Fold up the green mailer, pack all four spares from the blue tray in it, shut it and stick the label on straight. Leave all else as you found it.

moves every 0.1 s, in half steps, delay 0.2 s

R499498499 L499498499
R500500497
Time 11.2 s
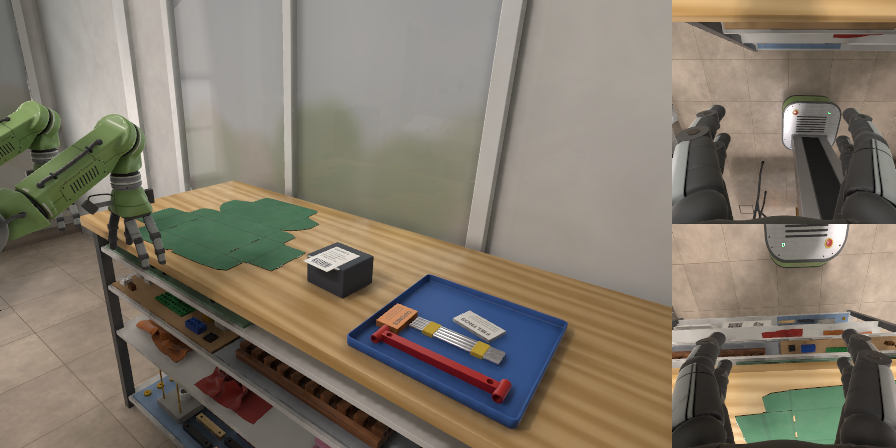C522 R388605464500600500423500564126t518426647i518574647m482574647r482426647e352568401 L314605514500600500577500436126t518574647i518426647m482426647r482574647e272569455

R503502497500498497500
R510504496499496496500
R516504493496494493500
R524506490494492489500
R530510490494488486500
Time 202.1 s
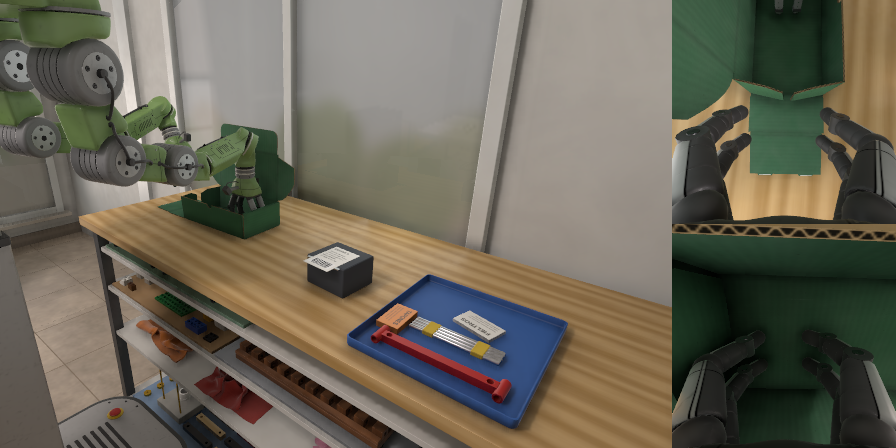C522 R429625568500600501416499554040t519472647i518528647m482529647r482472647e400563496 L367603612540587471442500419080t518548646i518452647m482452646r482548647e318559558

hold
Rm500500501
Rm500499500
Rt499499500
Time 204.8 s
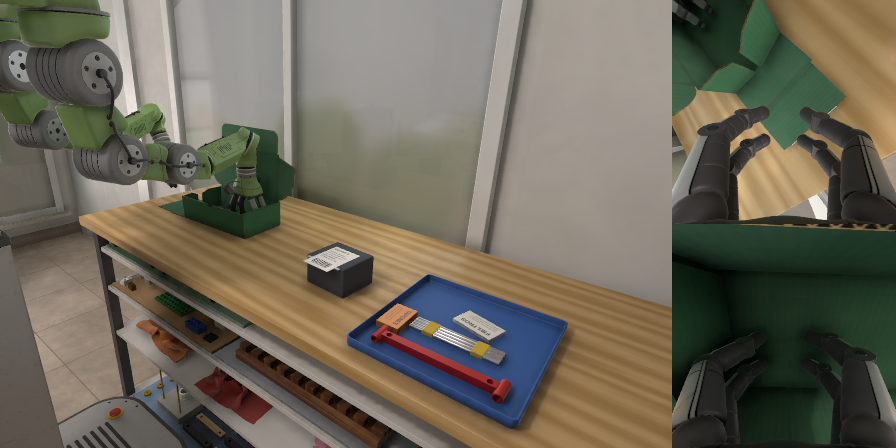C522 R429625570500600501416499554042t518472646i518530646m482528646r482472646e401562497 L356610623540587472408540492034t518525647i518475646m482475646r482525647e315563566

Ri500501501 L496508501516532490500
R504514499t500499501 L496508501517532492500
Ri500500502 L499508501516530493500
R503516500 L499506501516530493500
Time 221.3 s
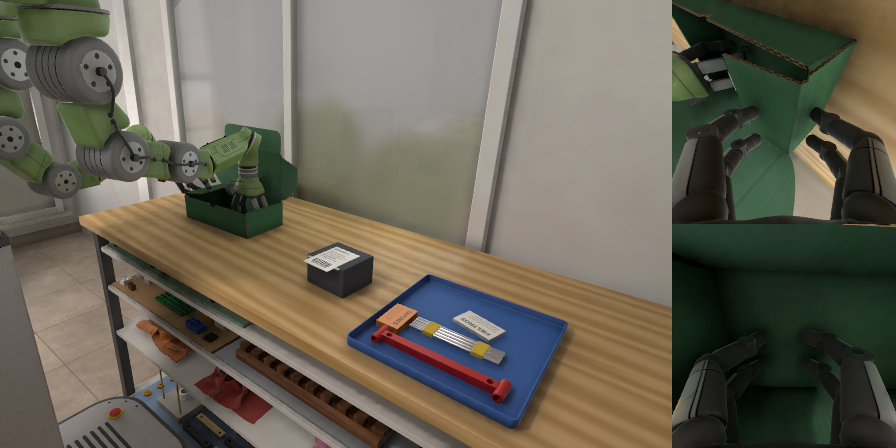C522 R430625571500600501416499554038t518474647i518528646m482528646r482471647e402562499 L387608598575565508438565544056t518535646i518464646m482464647r482535647e310582525

Rt500499500r500503500
Rt500499500
hold
L503510500501500504500t500500501i500500501m500505500r500495500
Ri500500501r500504501 L501518507504500513500t500501501
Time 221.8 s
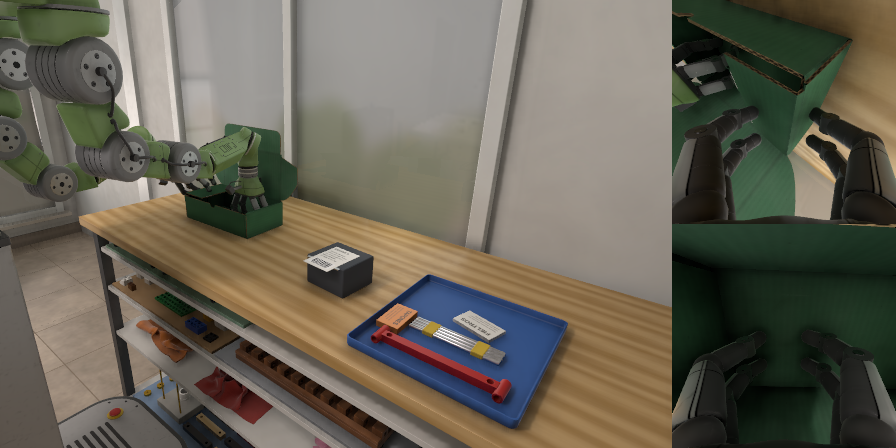C522 R430625571500600501416499554039t518473646i518528646m482528646r482471646e402562499 L387609598573567513436561546055t518535646i518464646m482464647r482535647e309583522

Rt500499501 L500520511507502518500m500505500r500495500
Rt500498501 L499518513508502523500i500501500m500505500r500495500
Rt500499500 L500516508507504524500i500501500m500506500r500495500
L501514507507504524500i500501500m500506500r500495500
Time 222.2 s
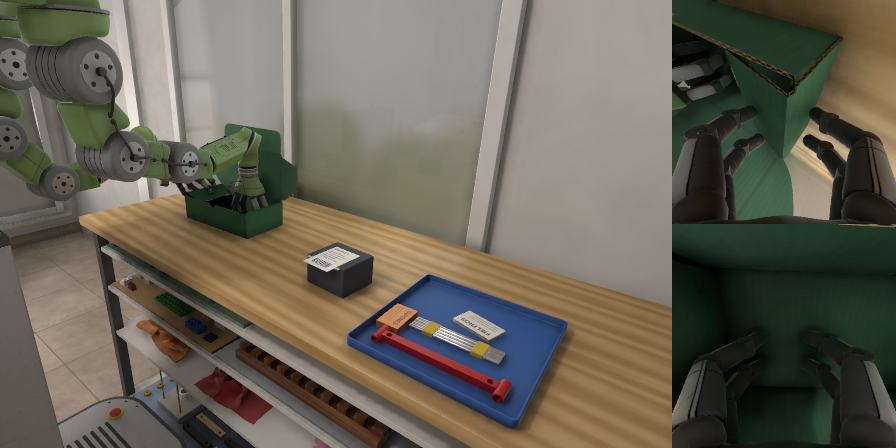C522 R431625571500600502416499554040t518473647i518529647m482528646r482472647e402562499 L387612600567573515431553549058t518536647i518462647m482469647r482531647e311583524

Ri500499500 L503512506507504524500i500501500m500506500r500495500
Rr500503500 L501512504507502524500m500500499r500495500
L503512503506502523500m500499500r500495500
L501516501504502524500r500495500
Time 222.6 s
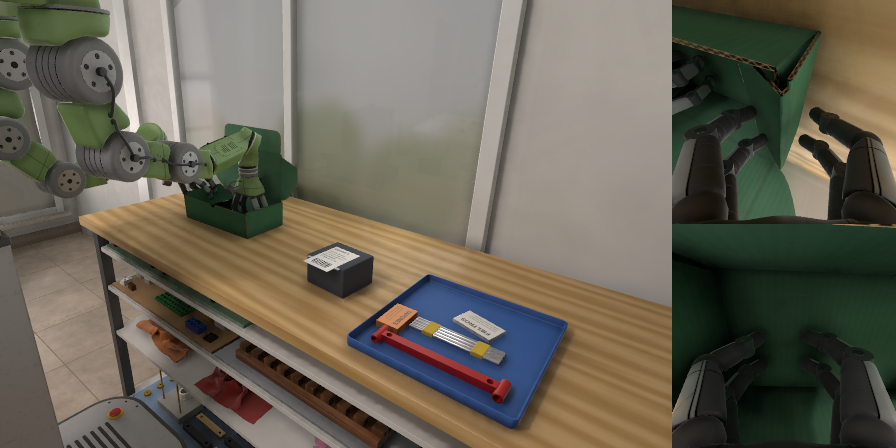C522 R431625571500600501416499554041t518472646i518529647m482528646r482472647e402562499 L387615601554582518425538554058t518536647i518462647m482474647r482525647e314581527

L503518503506502525500r500495500
Ri500498500 L503518503506502525500m500501500r500495500
Rt500501500 L503516503504502524500m500501500r500495500
L503516503504502524500r500495500
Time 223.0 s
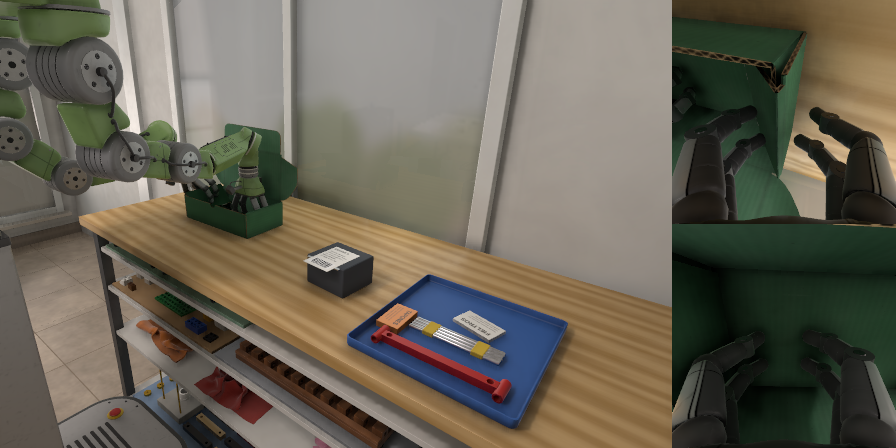C522 R431625571500600501416499554041t518472646i518529647m482528646r482472647e402562499 L387617602542589520421524556058t518536647i518462647m482470647r482520647e317580529

Rr500502500 L503514500504502518500m500501500r500495500
L501510499r500495500
Ri500497500 Lm500501500r500495500
Lr500494500
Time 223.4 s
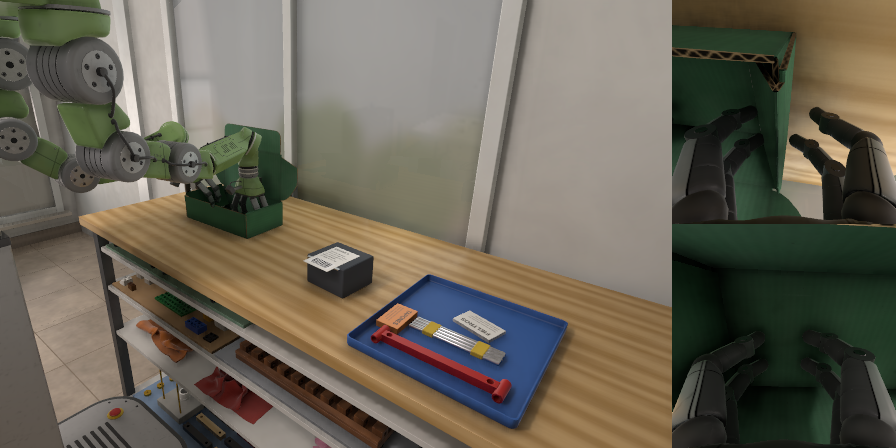C522 R431625571500600501416499554041t518472646i518529646m482528646r482472647e402562499 L387620602528593523419510558058t518536647i518462647m482469647r482514647e321579531

L499502501t500494499i500507499m500508498r500493497
Lt500483496i500523495m500524493r500479489
Lt500474492i500537488m500537485r500468479
Lt500477492i500538486m500539483r500466477
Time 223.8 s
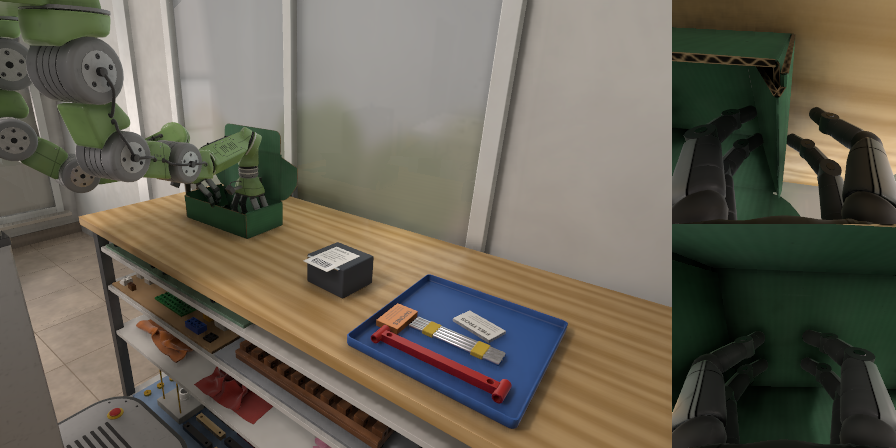C522 R431625571500600501416499554041t518472646i518529646m482528646r482472646e402562499 L387621602527593523419509558056t518535647i518463647m482468647r482510647e321579531

Ri500496500 Lt500488495i500529488m500532485
Rt500501501r500502501 Lt500497499i500521491m500527487r500468479
Lt500499500
hold
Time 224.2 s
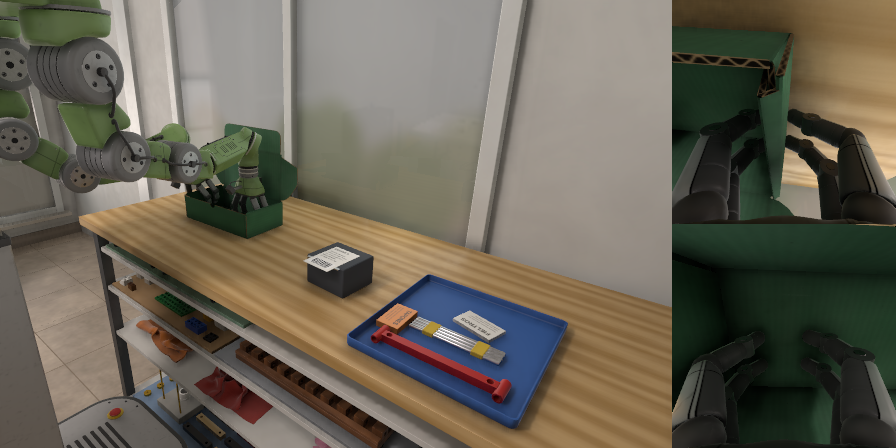C522 R431625571500600501416499554041t518471647i518528646m482528646r482472646e402562499 L387622603526594523419509558011t518509639i518483643m482483644r482506644e321579531

Rt500502500 Lr500469480
Ri500497501 Lm500525487
Rr500502500
hold
Ri500498500
Rt500502499
hold
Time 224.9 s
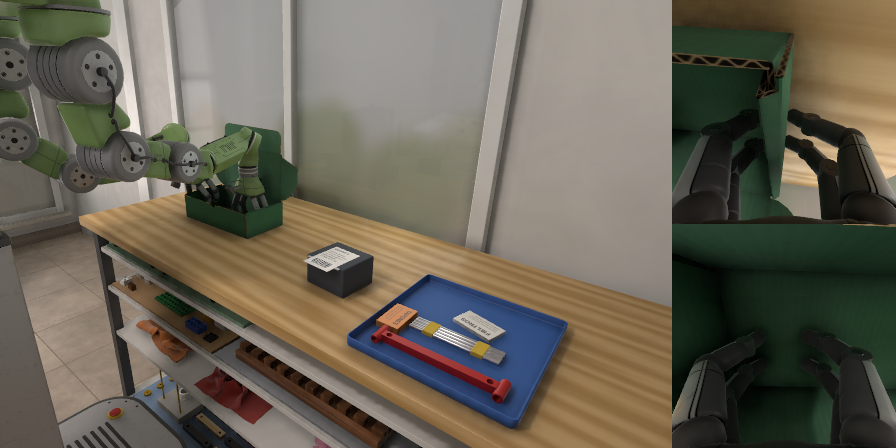C522 R431625571500600501416499554040t519472647i518527647m482528646r482472647e402561499 L387622603527593524419509558011t518510640i518483643m482483644r482506644e321579531

Ri500499500
Rt500499500r500503500 L500496497501500496500t500499500i500518492r500470481
L499496499503498483500i500517492m500524488r500470482
Ri500499501 L497494497504496473500t501500500r500471482
L497492497506496469500i500515493m500524488
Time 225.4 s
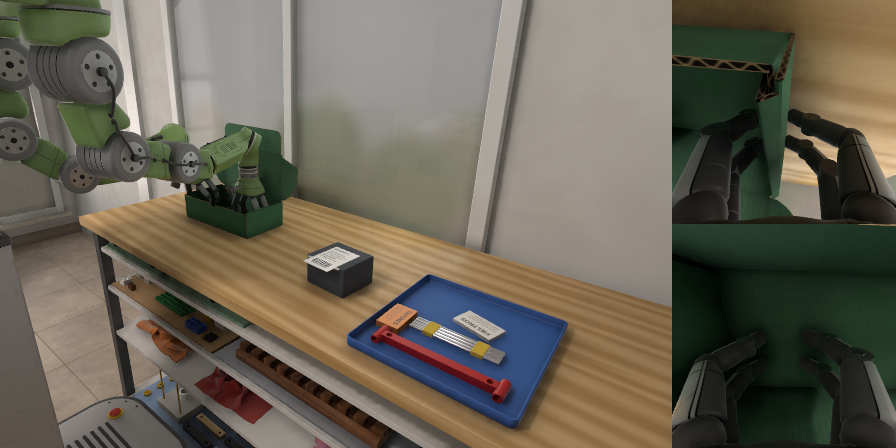C522 R431625571500600501416499554039t519473646i518527646m482528646r482471646e402562499 L387621603531592525418512557011t518510640i518483643m482483644r482506644e320580529

Ri500500501 L497492497507494467500t500499500r500472483
Rr500504500 L496494499507494467500i500513495
L496494499507494467500t499498499i500512496
L499492499506494466500t500497499i500511496m500526486r500473483
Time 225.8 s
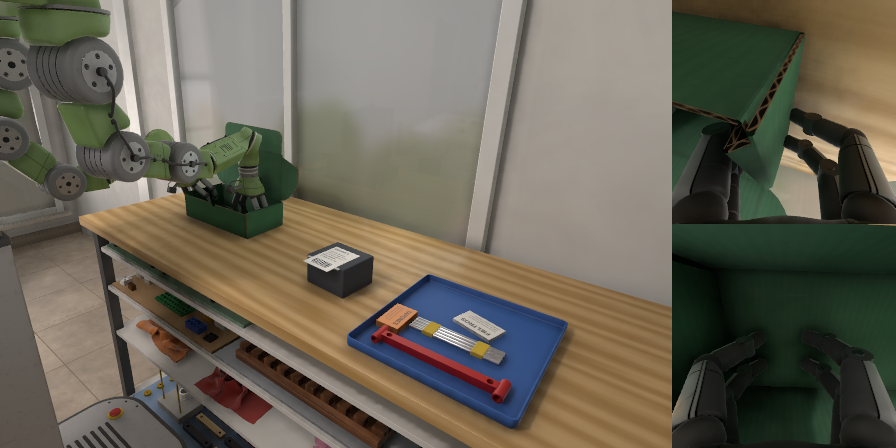C522 R430625571499600502416498554039t518472646i518527646m482528646r482471647e402562499 L387621602546584529420526554011t519512641i518485642m482482645r482506644e314583524

Ri500501502 L499490499507494465500i500510496
Rm500501501 L497490500507494465500i500509497r500474484
Rr500504500 L499492499507492465500i500508497m500528485r500475484
L499492499509492463500t500494498m500529484r500476485
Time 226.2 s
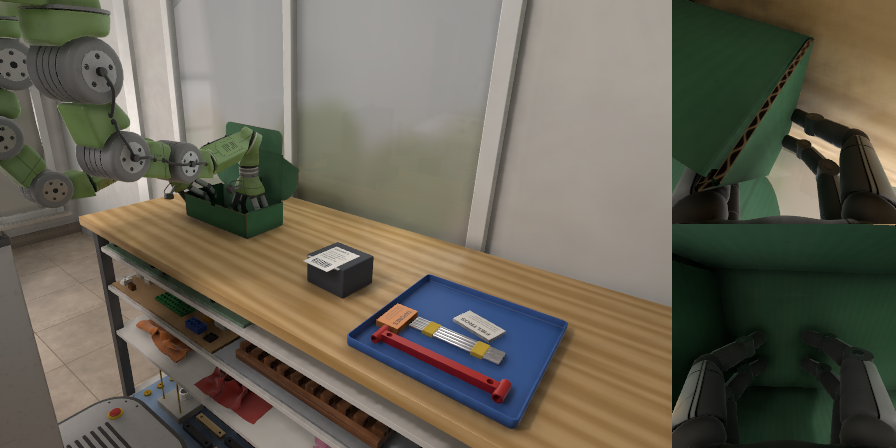C522 R430625571499600502416498554039t518472646i518527646m482528646r482472647e402561499 L387620602562571534425541552012t518514641i518486642m482479646r482504644e308586517

Rr500504500 L499494499507494467500t500492497i500506497
Ri500501501 L497500500504496476500t500490496i500505498m500529484
L500506500i500503499r500477486
L500512500501500487500
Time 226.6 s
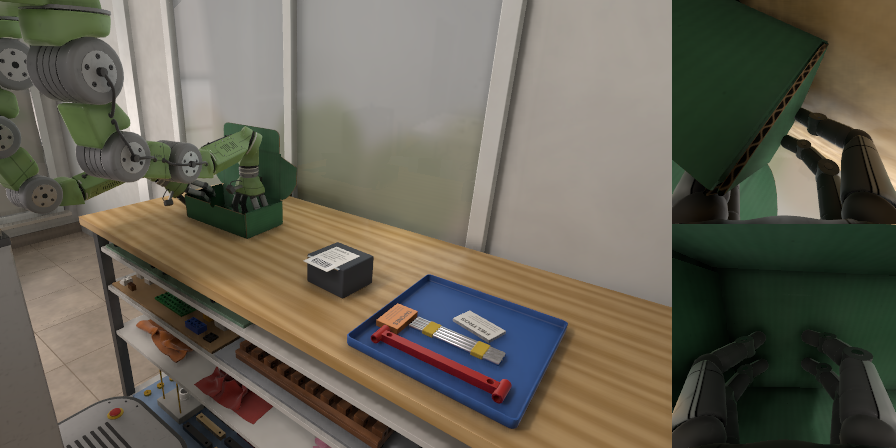C522 R431625571499600502416498554040t518472646i518528647m482529647r482473646e402562499 L387620602572558539431552550015t519518642i518488642m482478646r482504644e304588511

Rm500499500r500502501 L501518499501502487500
L501524499500502486500r500479487
L501526499
Rr500501501 L500526497t500491498i500511495m500529485r500475483
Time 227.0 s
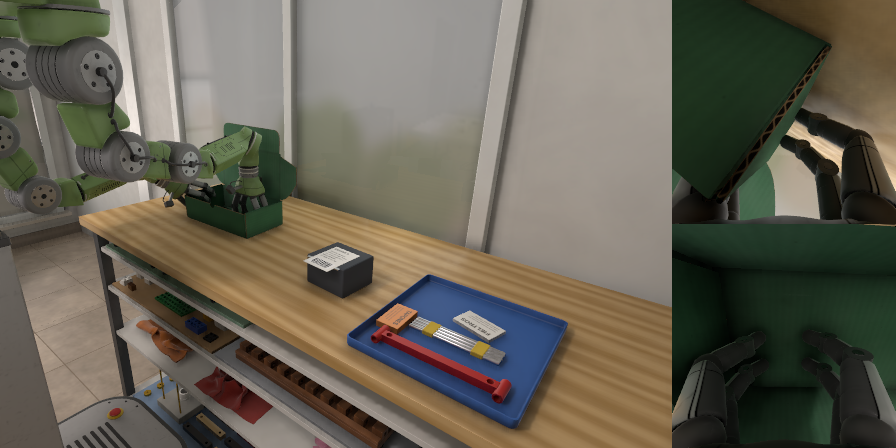C522 R431625571499600502416498554040t518472646i518529647m482529647r482474646e402562499 L387620603572557540431554548015t519518641i518487642m482477646r482503644e304588511

hold
Rr500500501
Ri500499500
Rt500499501r500499501
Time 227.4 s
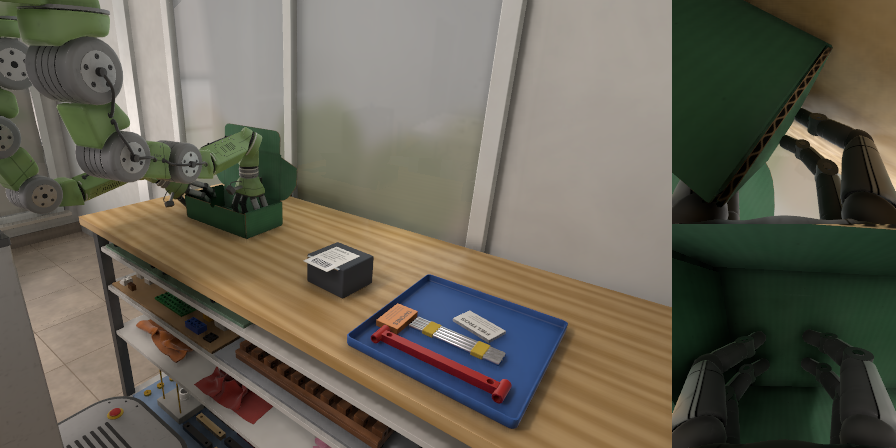C522 R431625571499600502416498554041t518472646i518529647m482528647r482474647e402562499 L387621603571558540430553548014t518518642i518488641m482477646r482503644e304588511

hold
L501526496
Rt500499500r500498500 L503530494
Ri500498500 L504532493
Rr500497500 L506536494
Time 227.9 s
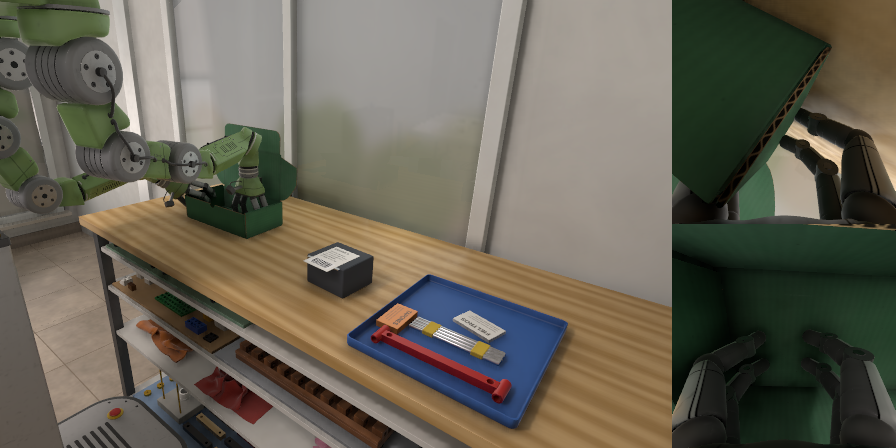C522 R431625570500600502416499554041t519472647i518529647m482528647r482474647e402562499 L387621603571558540430552548013t518518642i518489641m482477646r482502644e304588512

L507540493
Ri500499500 L507542490500502480500
L507544490
Rr500498501 L507544490
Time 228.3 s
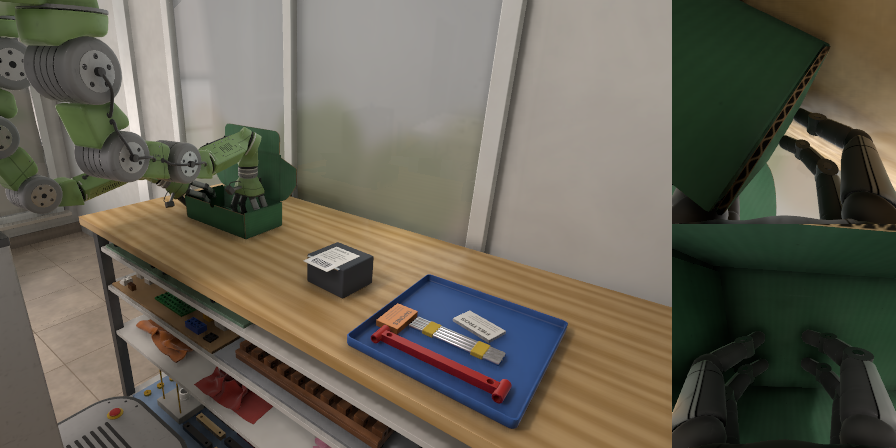C522 R430625570499600502416499554040t519472646i518528647m482528647r482472646e402562499 L387621603570558541429550550010t519517641i518491640m482479646r482502643e305588512

Lt500493498i500505498m500527486
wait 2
Rr500498501 L507548490t500495499i500502499m500524488r500478486
L506552489494502475500t500498500i500498501m500519491r500482489
L507554487t500501501i500495503m500516493r500486492
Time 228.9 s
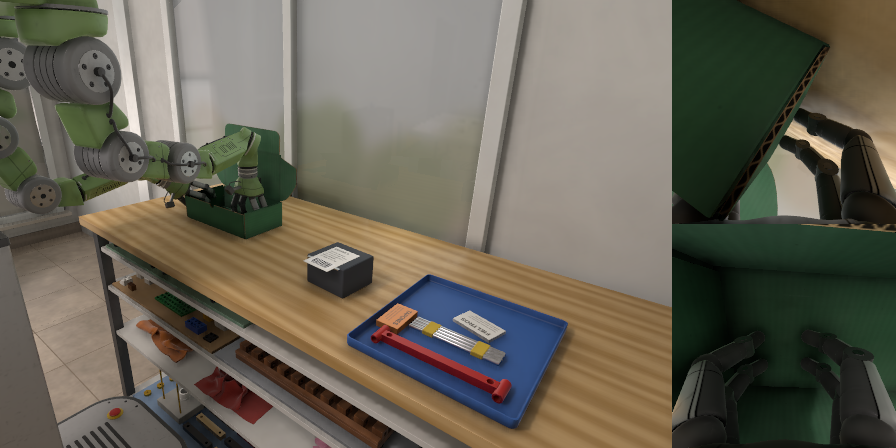C522 R430625570500600501416499554040t519471646i518528646m482528647r482472646e402562499 L387621603570558542429549550009t519517641i518492639m482480646r482502643e304588511

Rt499501501 L506558489493502476500t500502501i500493503m500513494r500487493
L504562487490500476500t500502501i500493502m500511495r500488494
L504566487t500502502i500495502m500509496r500489496
L504568484i500496501m500508496r500490496
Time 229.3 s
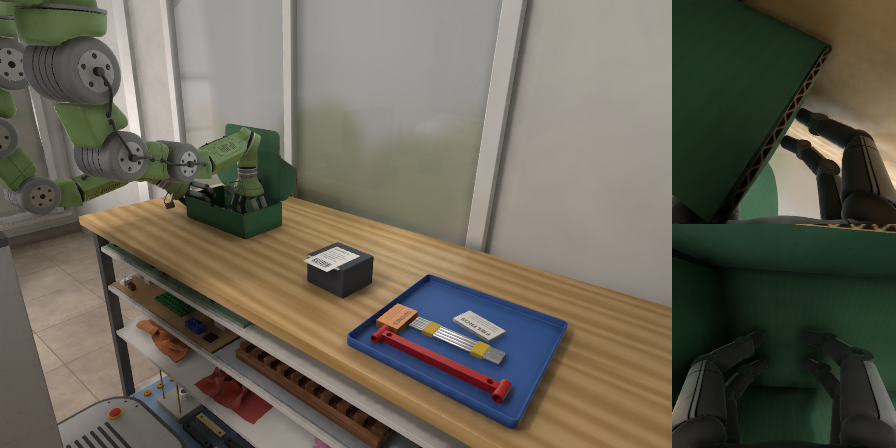C522 R430625570500600501416499554040t519471647i518527646m482528647r482472646e402562499 L388621603572556542431551551017t518520642i518487642m482480646r482504643e304588511

L504570484490504482500t500501501r500491497
L504570484490504482500i500498500m500508497
Ri500501500 Lt500501500m500507497r500491497
hold
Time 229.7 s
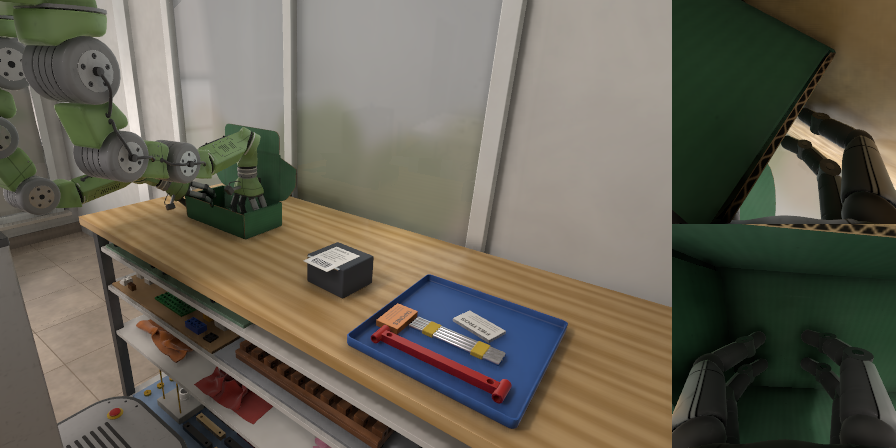C522 R430625570500600501416500554040t518472647i518527647m482528647r482472647e402562499 L388621603573554542432553550026t518522644i518480644m482479645r482505643e304588511

hold
Rt500500499
Li500500501m500506498r500491497
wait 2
L500548486m500504499r500493498
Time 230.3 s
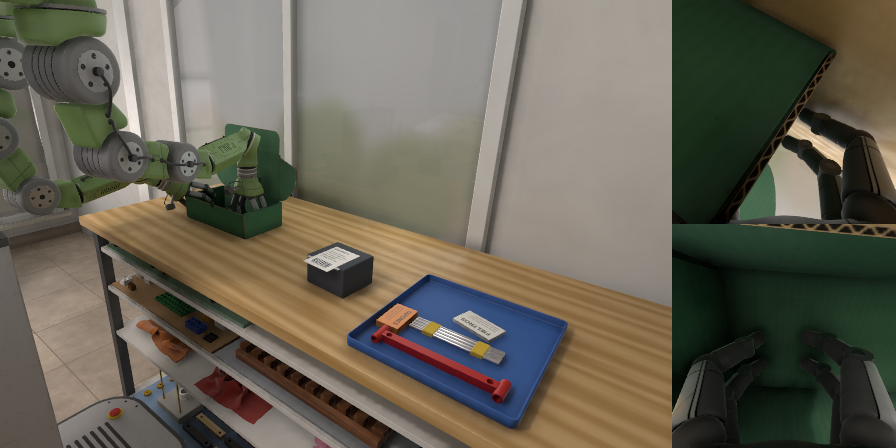C522 R430625570500600501416499554040t518472646i518528646m482528647r482472646e402562499 L388621603573554542432553550029t518523644i518478644m482480645r482505643e304588511

L497526486m500502499r500498499
Rt500500501 L496504487i500500499m500500499r500501500
L494484489497506486500t500502500i500499500m500500499r500502500
R497506497i500501501m500501500 L493474493497512500500t501501500i500497500m500499500r500503500
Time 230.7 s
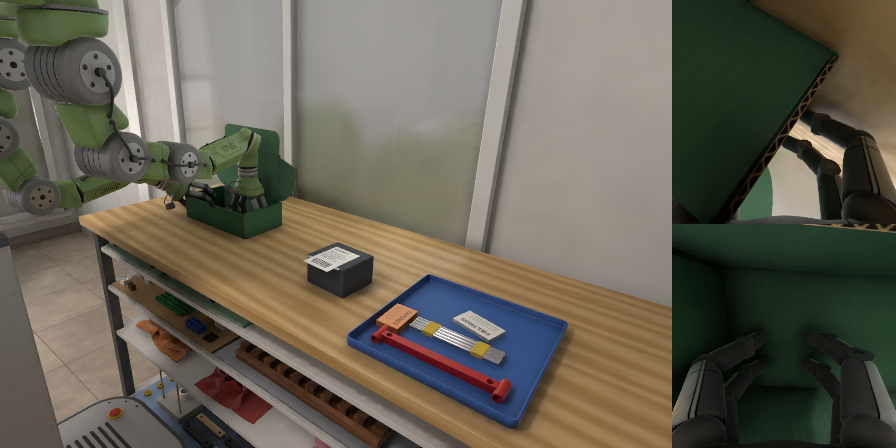C522 R431625570500600501416499554040t518472646i518528646m482527646r482472646e402562498 L388621602574554540433559545031t517525644i518478644m482477646r482505644e304588510

R497500494 L494472497490514510500t500501499i500496500m500499500r500503500
R499492496 L496476501486516517500t500505500i500493501m500494500r500508501
R499480496 L494478500484516521500t500510501i500489501m500488500r500519502
R492448491500504500500r500501500 L494470497487514524500t501509502i500492502m500489501r500524503
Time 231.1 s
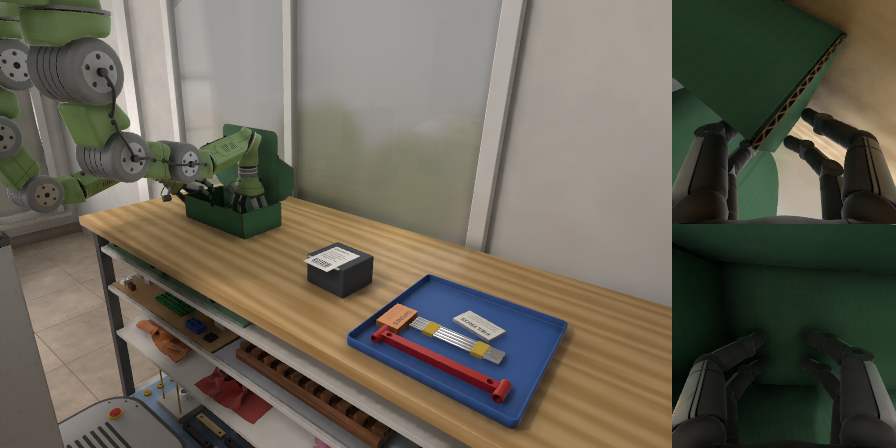C522 R430625570499600501416499554041t518472647i518529647m482528647r482471647e401562498 L387616602574560530434558548038t518528644i518474644m482475646r482509644e306587514

R484420484500510500500i500499500 L494464494489514528500t501504502i500494502m500493501r500520502
R486404486 L494458492490514530500i500497501
R492404486501504501500 L496456490491514531500r500506500
R501408473501504501500 L500456492491514531500
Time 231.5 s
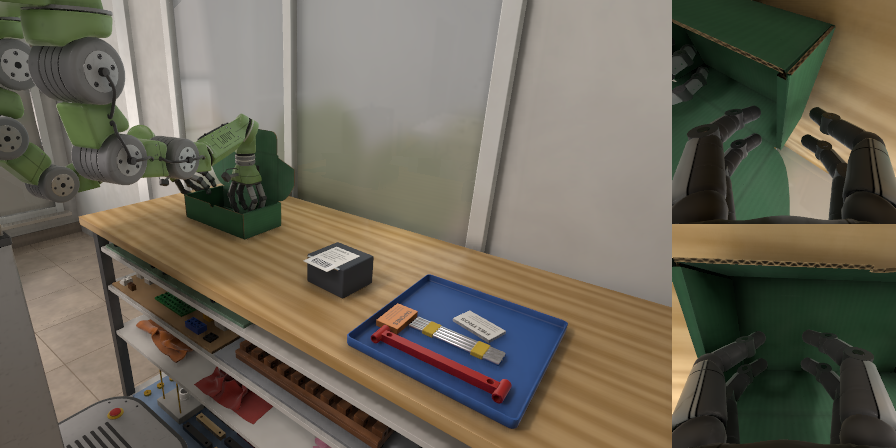C522 R428610569500600501418499557040t518472647i518528647m482528647r482471647e400557496 L385609601563575518429549550054t519535646i518465647m482465647r482533647e311582524

R509422455506504500500 L501456493491512531500
R514444432510504499500 L499458484493510533500
R516464411513504499500 L492456472496510533500
R519476400513504499500 L477456452499510533500
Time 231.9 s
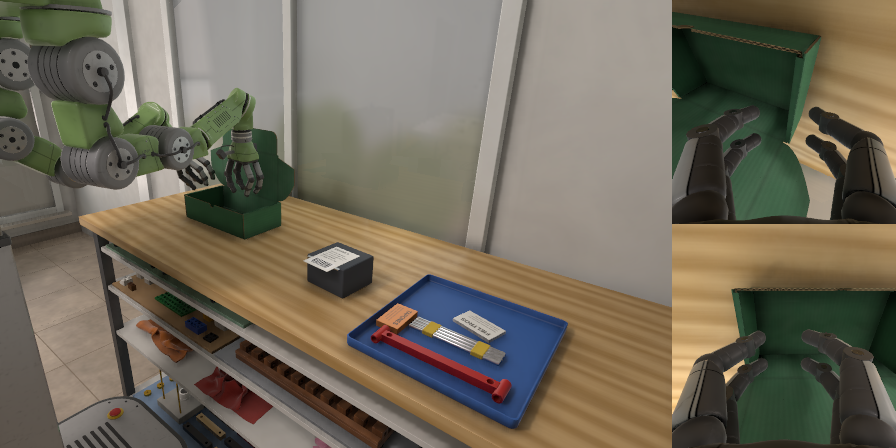C522 R429595563500600505419497559040t518472647i518528647m482528647r482472647e399552492 L385601600549587509424537554055t519535647i518465647m482464647r482535647e316576531

R519480397513504499500e482532417 L466460435503508534500
R519484400513504499500e482540425 L461462424506508531500
R517486407511504497500e480536432 L462466425506508528500e494478475
R510492442507502499500e487520459 L473480453501506518500
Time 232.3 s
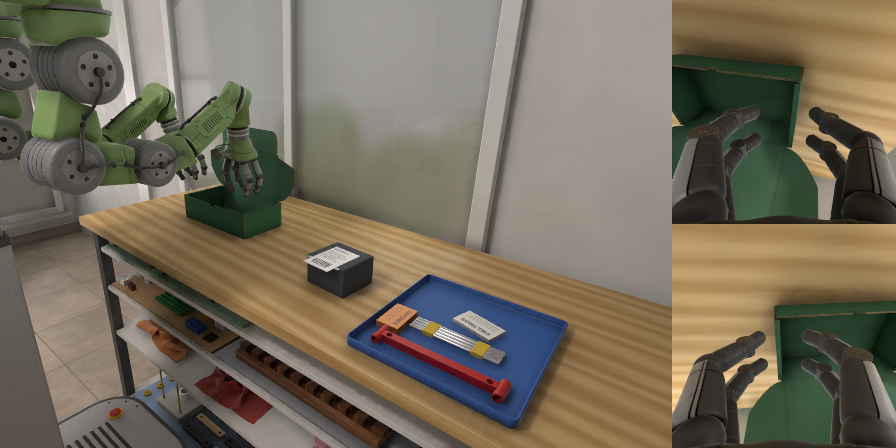C522 R432590543502599516421492561040t518472647i518528647m482528647r482472647e395556474 L379592589527596508421518559055t519535647i518465647m482464647r482535647e320568531

R503498477 L490496484500502508500
hold
L499504501
hold
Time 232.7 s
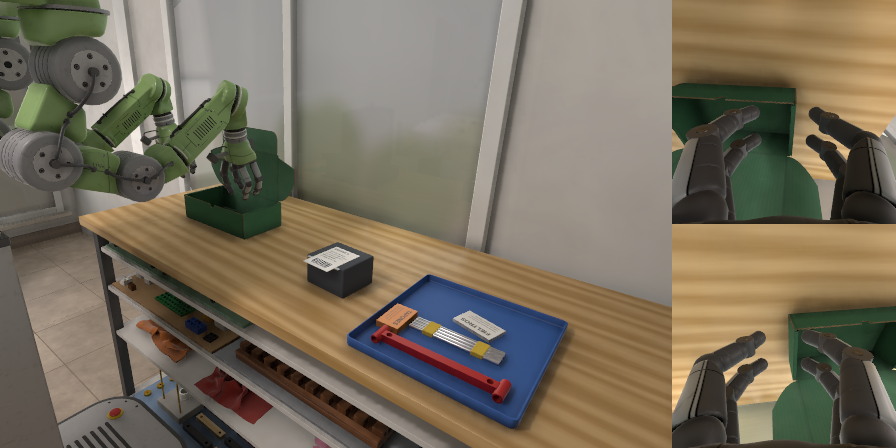C522 R434588533503598520422490561040t518472647i518528647m482528647r482472647e392562464 L374588581517598509422508562055t519535647i518465647m482464647r482535647e318566526

hold
L497498494
L494500494
R497500497 L496500496
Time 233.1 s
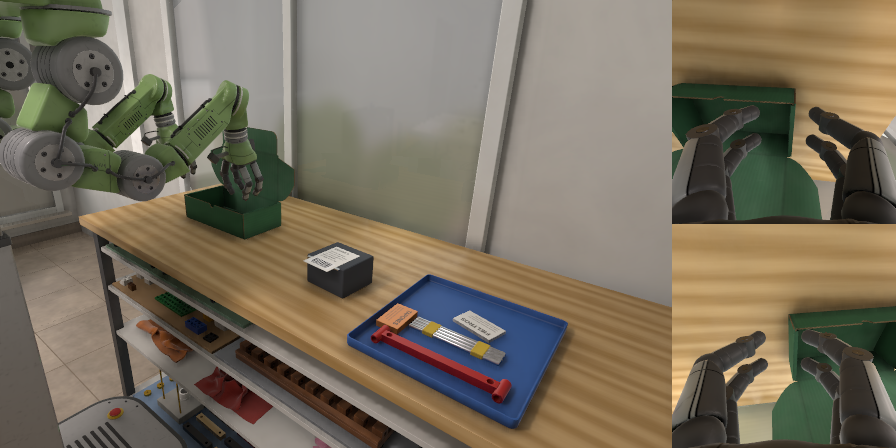C522 R434588533503598520422490562040t518472647i518528647m482528647r482472647e392561464 L374588581517598509422508562055t519535647i518465647m482464647r482535647e318565526

hold
hold
hold
R500498497 L497498497
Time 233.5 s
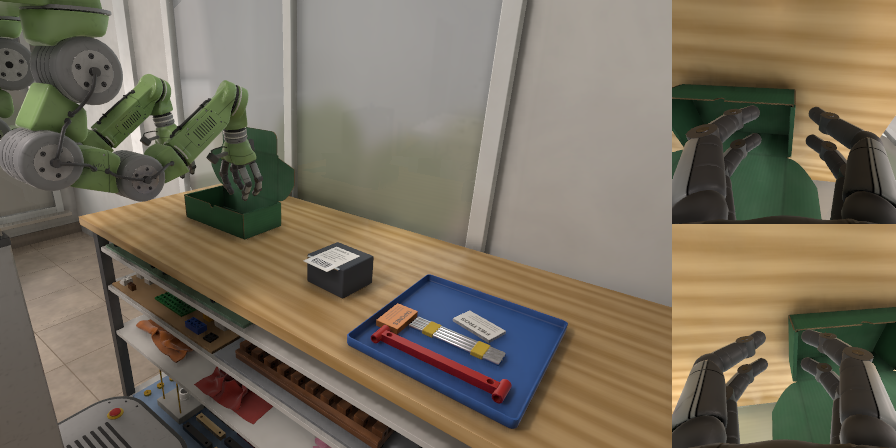C522 R434589533503598520422490562040t518472647i518528647m482528647r482472647e392561464 L374588581517598509422508562055t519535647i518465647m482464647r482535647e318565526

R500488497e501490501 L497488497e493472493
R499474499e501476501 L499474499e494456494
R499464499e501482501 L500464500e499458499
R499472499e500474503 L500472497e500474503
R500484500e499478499 L499484499
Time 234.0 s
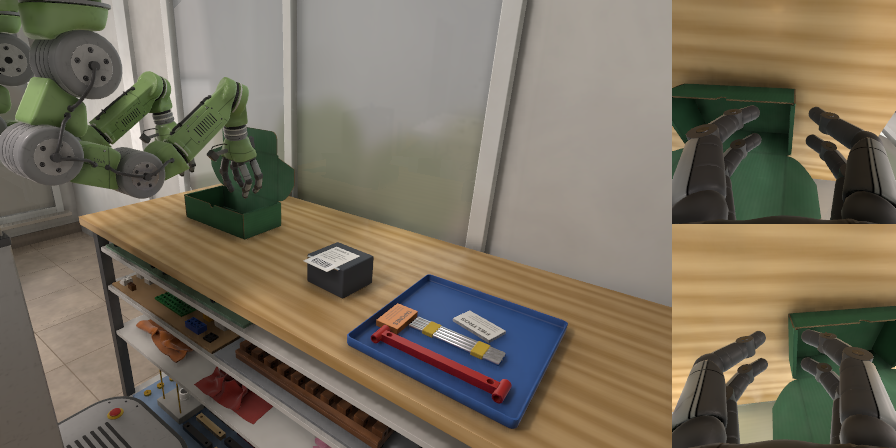C522 R434586533503598520422490562040t518472647i518528647m482528647r482472647e392559464 L374586581517598509422508561055t519535647i518465647m482464647r482535647e317560525

hold
Re499502501 L499500499e500502503
hold
hold
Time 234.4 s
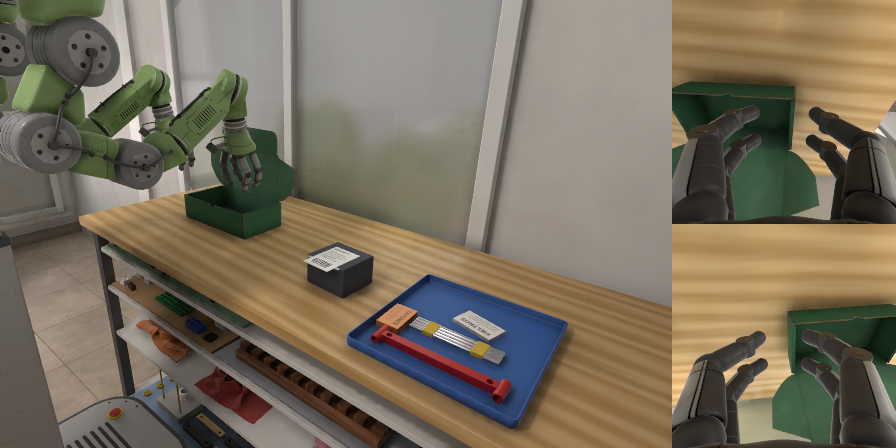C522 R434582533503598520422490562040t518472647i518528647m482528647r482472647e392555464 L374582581517598509422508562055t519535647i518465647m482464647r482535647e317557525

hold
B500497500
B500493500
B499487500
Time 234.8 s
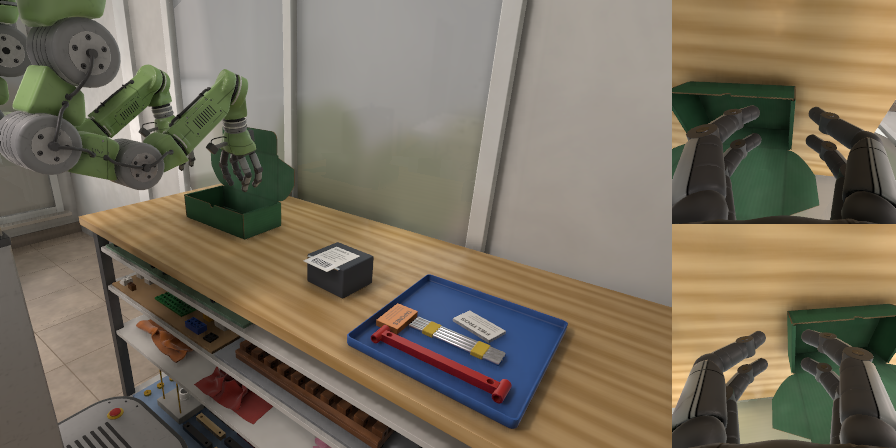C522 R434582533503598520422490562040t518472647i518528647m482528647r482472647e392555464 L374582581517598509422508562055t519535647i518465647m482464647r482535647e317557525

B499482500
B499476500
B499471499
B498466499
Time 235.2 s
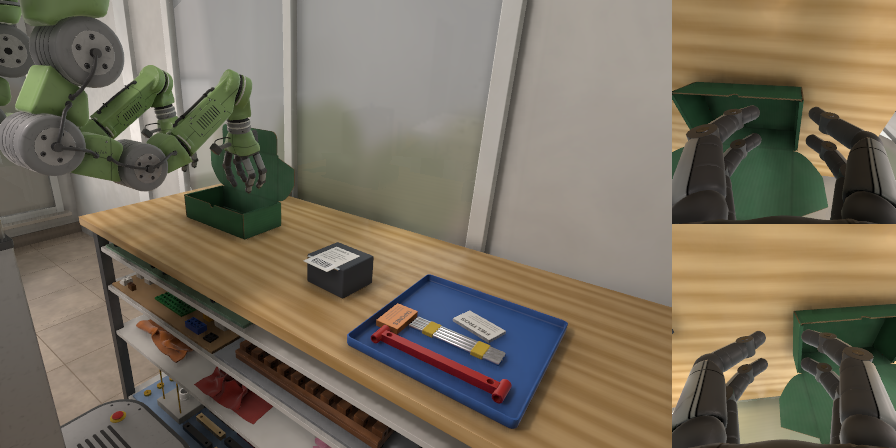C522 R438582529503598520422490562040t518472647i518528647m482528647r482472647e396555461 L378582577517598509422508562055t519535647i518465647m482464647r482535647e321557522

B498462499
B498458500
B497453500
B497449499
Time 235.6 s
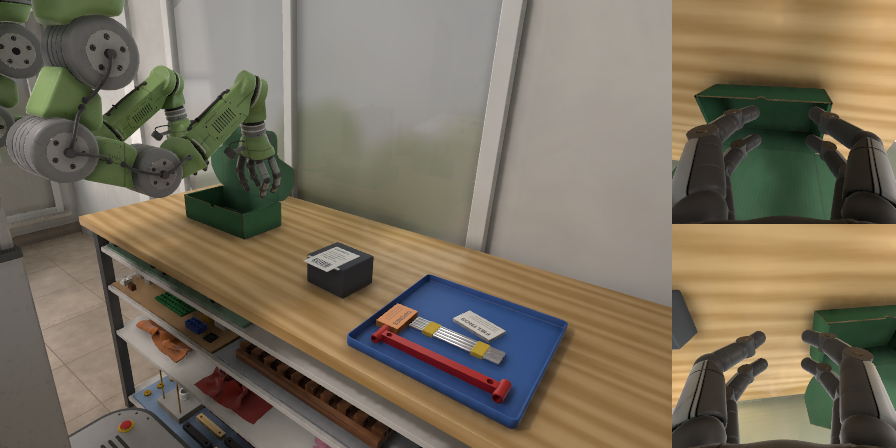C522 R450582519503598520422490562040t518472647i518528647m482528647r482472647e406555452 L390582567517598509422508562055t519535647i518465647m482464647r482535647e331557513

B497445499
B497442499
B497439499
B497437499
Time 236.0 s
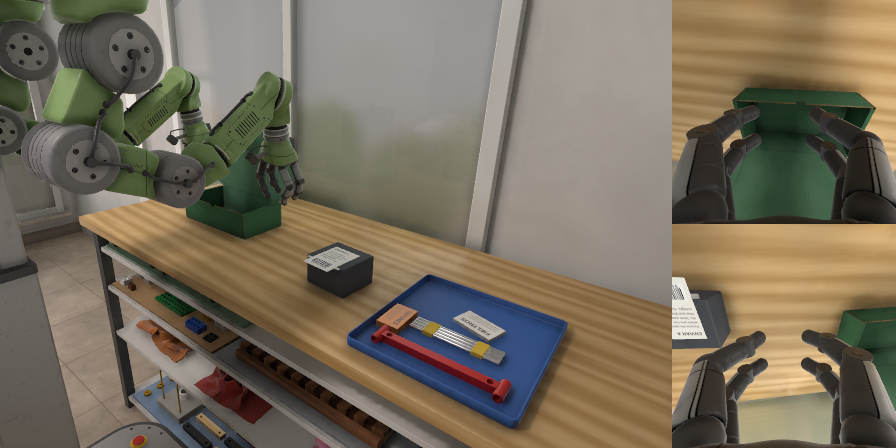C522 R466582504503598520422490562040t518472647i518528647m482528647r482472647e422555438 L406582552517598509422508562055t519535647i518465647m482464647r482535647e347557499

B497435499
B497433499
B496431499
B496430499
